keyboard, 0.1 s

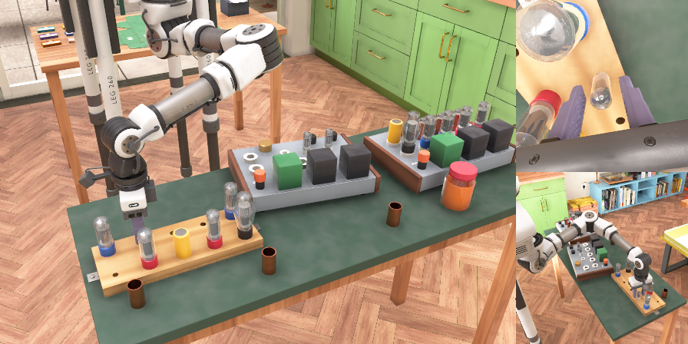R -258 674 822, 0 100 0, -26 0 97, 39. Base. Camera 729, -1 54 84, 100 1 0

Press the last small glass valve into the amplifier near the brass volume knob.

> x39
